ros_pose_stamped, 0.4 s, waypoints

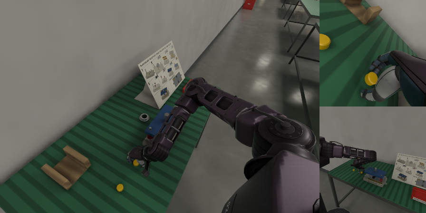R 438 -155 812, 0 1 -100, 100 -5 0, 42, tips 13 11 104, 20 67 105, 5 65 105, -8 34 55, -18 33 50. Base. Camera 231 115 1493, 28 -67 -69, -90 -43 5
pose: {position: {x: 0.4377, y: -0.1551, z: 0.8119}, orientation: {x: -0.726, y: -0.688, z: -0.004, w: 0.000}}
gripper: {position: 0.0423}
thumb: {thumb_x: 0.0126, thumb_y: 0.0115, thumb_z: 0.1042}
index: {index_x: 0.0203, index_y: 0.0672, index_z: 0.1054}
middle: {middle_x: 0.0053, middle_y: 0.0655, middle_z: 0.1051}
ring: {ring_x: -0.0082, ring_y: 0.0340, ring_z: 0.0551}
little: {little_x: -0.0178, little_y: 0.0331, little_z: 0.0499}
base: {forward: 0.0000, left: 0.0000, turn_left: 0.000}

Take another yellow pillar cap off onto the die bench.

pose: {position: {x: 0.4400, y: -0.1579, z: 0.8600}, orientation: {x: -0.737, y: -0.673, z: -0.048, w: 0.042}}
gripper: {position: 0.0612}
thumb: {thumb_x: 0.0126, thumb_y: 0.0025, thumb_z: 0.1042}
index: {index_x: 0.0204, index_y: 0.0761, index_z: 0.1054}
middle: {middle_x: 0.0054, middle_y: 0.0762, middle_z: 0.1053}
ring: {ring_x: -0.0080, ring_y: 0.0342, ring_z: 0.0551}
little: {little_x: -0.0176, little_y: 0.0333, little_z: 0.0501}
